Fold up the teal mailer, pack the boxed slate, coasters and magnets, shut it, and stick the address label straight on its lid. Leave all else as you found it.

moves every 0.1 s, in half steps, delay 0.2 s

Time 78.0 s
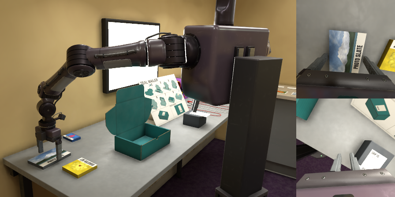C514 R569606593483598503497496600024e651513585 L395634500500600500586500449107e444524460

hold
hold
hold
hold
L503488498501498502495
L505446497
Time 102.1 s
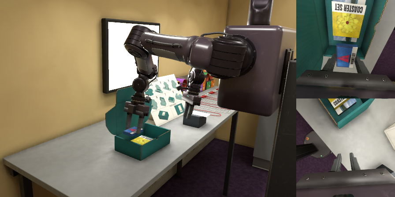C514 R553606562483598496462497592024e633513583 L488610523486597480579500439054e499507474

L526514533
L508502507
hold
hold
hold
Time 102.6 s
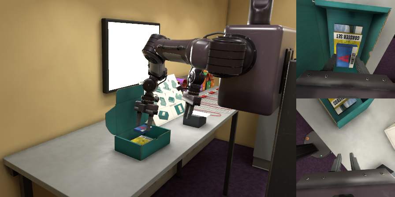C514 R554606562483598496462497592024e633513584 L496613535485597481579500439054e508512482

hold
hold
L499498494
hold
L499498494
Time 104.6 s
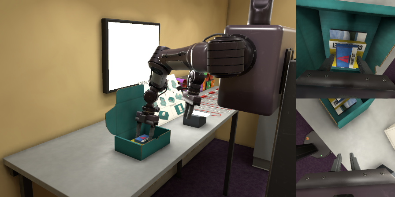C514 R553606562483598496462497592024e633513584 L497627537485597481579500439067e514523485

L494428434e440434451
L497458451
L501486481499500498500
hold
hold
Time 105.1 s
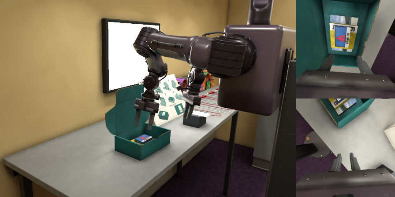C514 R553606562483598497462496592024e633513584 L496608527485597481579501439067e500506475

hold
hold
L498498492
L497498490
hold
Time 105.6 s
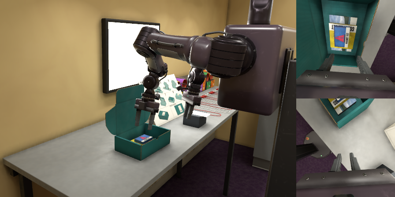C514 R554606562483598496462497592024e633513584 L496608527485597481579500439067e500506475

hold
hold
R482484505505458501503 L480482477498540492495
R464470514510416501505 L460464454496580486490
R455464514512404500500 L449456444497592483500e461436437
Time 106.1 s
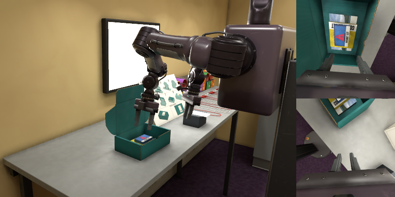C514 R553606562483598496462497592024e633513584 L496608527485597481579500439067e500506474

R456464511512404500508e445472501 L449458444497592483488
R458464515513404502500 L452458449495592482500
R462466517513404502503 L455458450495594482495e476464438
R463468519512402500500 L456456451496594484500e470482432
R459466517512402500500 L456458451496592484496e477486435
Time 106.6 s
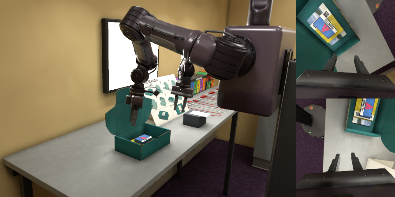C514 R542597567486599493405489529032e622507584 L483598514488599489507490401051e490490457

R458466515511402503500 L455462457496592484500e486488448
R458466515511404503504 L455462466496594486500e492490463
R459468517510404501500 L457464485499594487500e496494481
R459472517508402502500 L462468506500594488500e501498502
R460474518506402503500 L466472522502594492500e505502520
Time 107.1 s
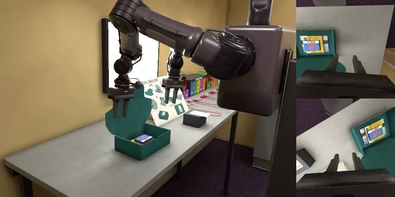C514 R530588572492599493421489440039e608499582 L470586502495600493426492434042e485485439

R458474519505402501500 L468476532504594491500e509502532
R457476518505402501500 L469476539506594490500e511510542
R457478518504402502500 L470480540507592492500e514512552
R459478517503402501500 L477496543506580494500e514524561
R458480515503406501500 L484510544505566497500e515530563
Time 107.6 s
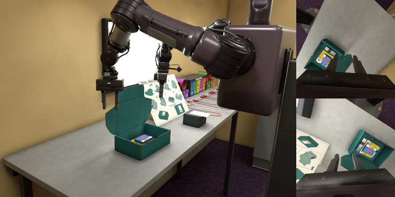C514 R518581578497600494502494400039e593490575 L460579509502600498402502517042e486485443

R455498510503416501500e428510456 L494510526503538498500
R456510504501430502500e430526459 L500502507502512499500
R476510498500458500500
R493502495
hold
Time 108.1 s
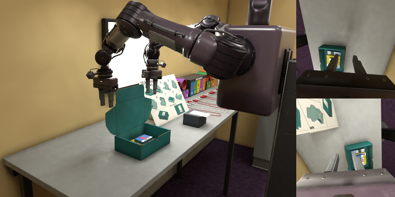C514 R504580582501600494578495437039e574489563 L455580518506600500421504562042e489489453

hold
hold
hold
R503500498 L503502498
R505500497 L504502500
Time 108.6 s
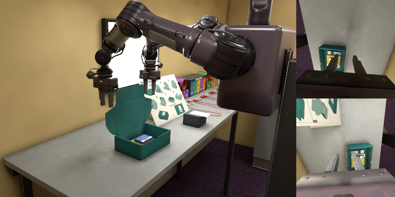C514 R504580581501600495579496439039e574489563 L455580518505600500421504561042e488488453

hold
hold
R509522495501502502495 L506522499500500500492
R512546493501502502485 L509546499501502502482e492538509
R510556494e491542508 L508556498e490546510
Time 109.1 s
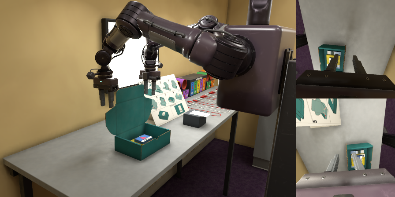C514 R504580581501600495579496439039e574489563 L456580518505600500421504561042e489489453

R504550495500500500461e487546505 L505550497500500500462
R502530496 L503530498
hold
hold
hold
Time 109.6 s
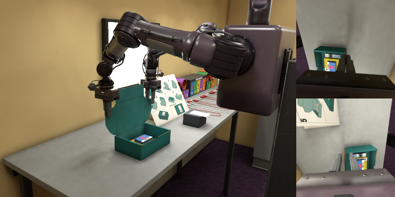C514 R505593580501600495578496438008e575497566 L456592519505600500422504562003e486496454

hold
R503498498501504502500 L504500495501496502500
R514498488506522506500 L514502488506478506500
R527500478510540513500 L527502480510460510500
R530502471509548516500 L533504477513450511500
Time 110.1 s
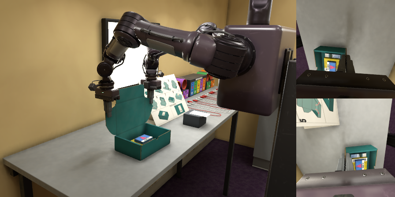C514 R505593580501600495578496437002e575497567 L457592519505600500421503561002e486496453

R527504471507552517500 L535506480515448510500
R521504472504552516500 L532506484514448508500
R516504472501552513500 L530506488514446504500
R513502474499552510500 L528506493512446500500
R508502474496554509500 L526504497510448497500
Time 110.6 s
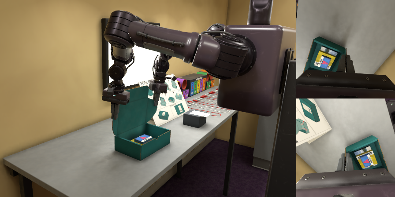C514 R512593573487599507538512408002e592498577 L466593513490599511402488516002e480498436

R503500477494554506500 L525504499509448495500
R499498478493552504500 L523502503506446494500
R499500478493554504500 L525502507506446494500
R498500476494554506500 L523502508509448495500
R498500476495552507500 L523504508510448497500
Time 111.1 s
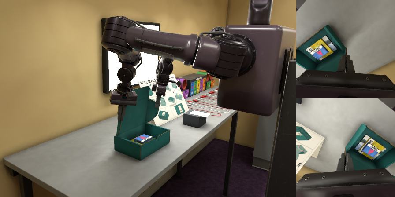C514 R513594567485598510488508401002e592502578 L472594514487598512407492465002e479502435

R498500476496552509500e485508495 L524504509510448497500
R498502476498552513500 L526506508513450499500
R499506475503548517500 L526510506516454504500e499514503
R511516475511530524500 L527518494522472515500e497510490
R522524478521510529500 L528528484527490526500e493520476
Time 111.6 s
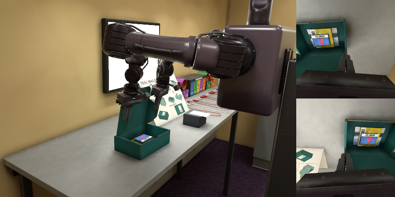C514 R512595561482597513445501416002e590505577 L477595516483597514431498427002e479505437

R527528480525500532500 L527532478525498532500e495526482
R524530482527498531500 L523534480525502532500
R519534485527498531500 L518538483526502533500
R515532487524500530500 L516536484524502530500
R511518491514500517500 L510522490514500517500
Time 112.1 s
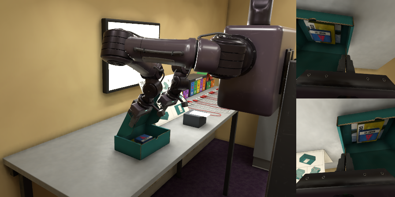C514 R517603555455582536436498423002e595513580 L484603513455582535440502420002e477512432

L504508495
L502502496500500500500
hold
R502498499500502500500
hold
hold
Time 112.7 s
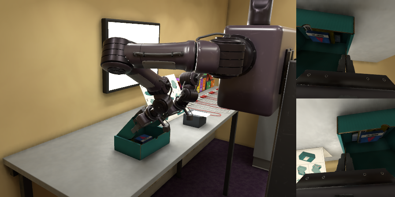C514 R519607554446573543436498423002e595516580 L486606512446573543440502420002e477515433

hold
hold
R502496499
R500494500
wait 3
L502498499500500500500
hold
hold
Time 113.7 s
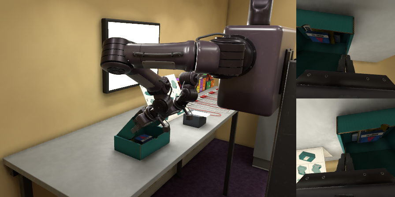C514 R519607554446573543436498423002e595516580 L486606511446573542440503420002e477515433

hold
L502498499500500500500
hold
hold
hold
hold
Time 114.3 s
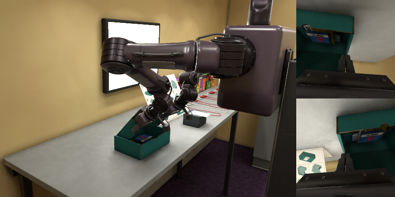C514 R519607554447573542436497423002e595516580 L486606512446573542440502420002e477515433

L502498496501500502512
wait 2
L502500499
R501496497 L502498499502500499500
hold
L512490493502500503500
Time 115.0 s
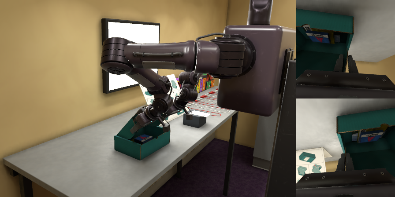C514 R519607554447574542436497423002e595516580 L486606511446573542440502420014e477515433

L530480480504498507500
L542466469507496500500
L540454461507498489500
L525462460508498477508
L507480464511498464500e497464375
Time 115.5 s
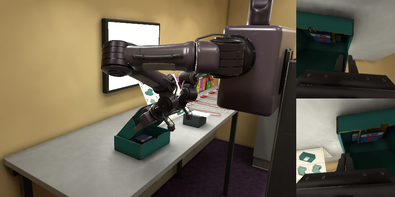C514 R519607554447574542436497423002e595516580 L491602508445571544441504419014e477517432

L495490471514502455500e513468350
L491490475517504449513e526488349
L488490475521502437500e544508352
L485488474525502428503e555514371
L485482481528504424500e543514415
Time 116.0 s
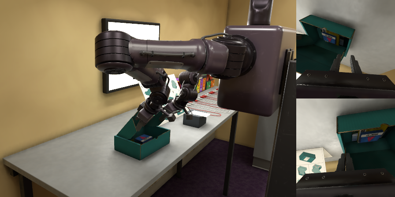C514 R519607554447574542436497423002e595516580 L493596499472581552448533421027e480511399

L487478489528504424500e528510456
L489476497527502422500e507510489
L491474505527502422504e491512512
L494474510525504423500e483522531
L497474511525504423500e481534536
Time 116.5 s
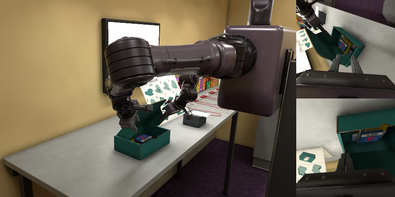C514 R519606554447574542436498423002e595516580 L489592495528564571488576436030e489514378

L498472513526502425500
L504474516523502431500
L521480529517504449500
L528486537512502468503
L518492524507500484500
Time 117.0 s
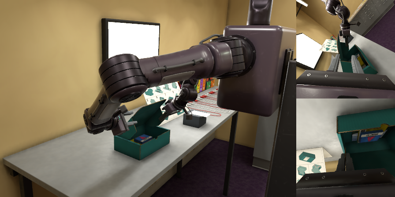C514 R519607554447574542436498423002e595516580 L486585498559514580544577455034e486525387

hold
L504498500
hold
hold
hold
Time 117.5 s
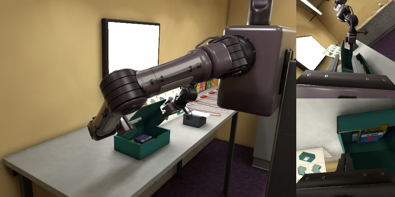C514 R519607554447574542436498423002e595516580 L490583503561500580555572458037e485532390

hold
hold
L504496500
L505496501
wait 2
L512498514499500498494
L522496527498500497489
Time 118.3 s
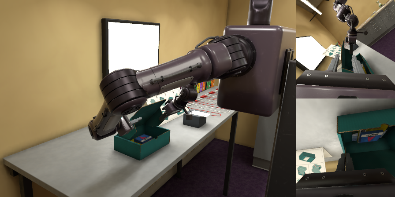C514 R519607554447574542436498423002e595516580 L490583504561500580555573458037e485532390

L526496533495500496500
L524498530495500496468
L522498522
hold
hold
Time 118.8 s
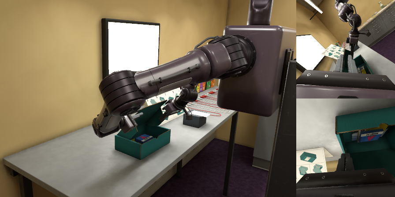C514 R519607555447573543435497424003e596516580 L493582509560500580557570457006e485533393

R499496491503496498511
hold
R498496489
hold
R506496494
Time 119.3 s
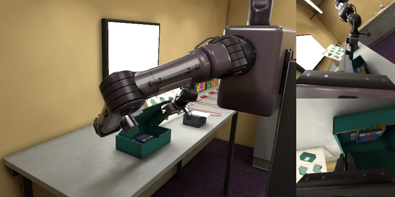C514 R519606554446573543435497424015e595516580 L494582510561500580557570457000e485534394

R521484488502498503500
R535468480503498505500
R547454478500502504500
R554450485493508504500
R554458518477524504500
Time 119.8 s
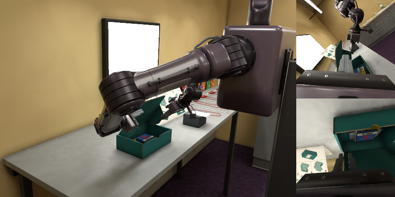C514 R523602551444571544436497423014e597516580 L495583511561500579557569456000e484534394

R547468547463540503516 L503500498502500503500
R530472545458546503500e566476511 L506506499515500522500
R511472528460548502535e520474502 L510512497530500540500
R494472513462550501500e486470499 L509516495537500548500
R481472504463552500537e468452493 L508520491539502547500
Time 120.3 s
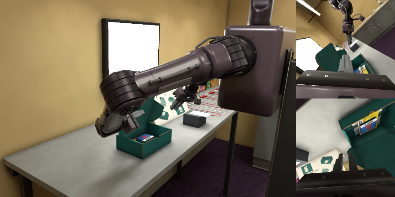C514 R534592558454581538417476450022e613513584 L496584510561500579549579462000e484534394

R478472499465552499500e464440489 L508524491539502547500
R477474492464552498519e462444485 L508524491538500550500
R472480479465552499500e452454481 L510524494538500550500
R467490466468550497500e440474479 L510524497537500548500
R461500453476542495500e429486476 L505526497537500548500
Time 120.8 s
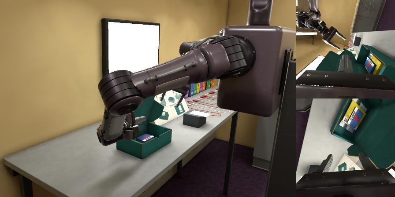C514 R528584558471592525405468506077e607500582 L497590508561500579505600496000e483534397

R456508444482536497500e418488466 L502526499537500548500
R454512441485532495500e422494464 L502528499537500548500
R456512440485530495500e425504462 L500526500540500549500
R460512442486528496500e433498460 L499526503540500549500
R464514445489524497500e439500459 L502526503537500548500
